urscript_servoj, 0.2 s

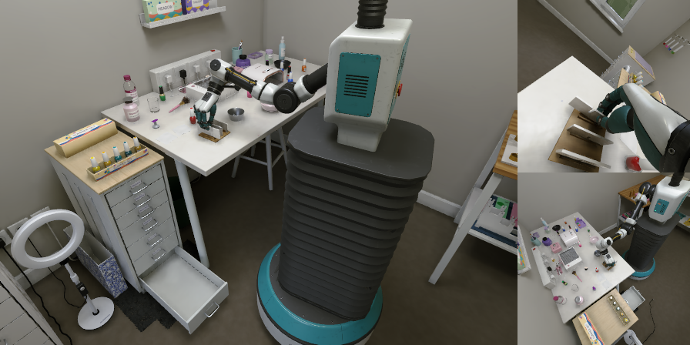R joints 46 -4 66 38 -95 -70, 591 -76 797, 1 9 -100, 18 98 9, 0, tips 15 40 125, 24 55 125, 7 54 126, -10 40 62, -21 39 56. Torso joints 299. Base. Camera -109 850 1456, 35 -70 -62, -89 -45 1
servoj([0.7983, -0.0641, 1.1459, 0.6690, -1.6589, -1.2150])
rq_move(255)
set_thumb([0.015, 0.040, 0.125])
set_index([0.024, 0.055, 0.125])
set_middle([0.007, 0.054, 0.126])
set_ring([-0.010, 0.040, 0.062])
set_little([-0.021, 0.039, 0.056])
set_torso([0.299])
set_base([0.000, 0.000, 0.0000])

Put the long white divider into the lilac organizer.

servoj([0.8217, -0.0637, 1.2460, 0.6809, -1.7548, -1.1369])
set_thumb([0.016, 0.050, 0.122])
set_index([0.023, 0.051, 0.123])
set_middle([0.006, 0.047, 0.123])
set_ring([-0.010, 0.040, 0.059])
set_little([-0.020, 0.040, 0.055])
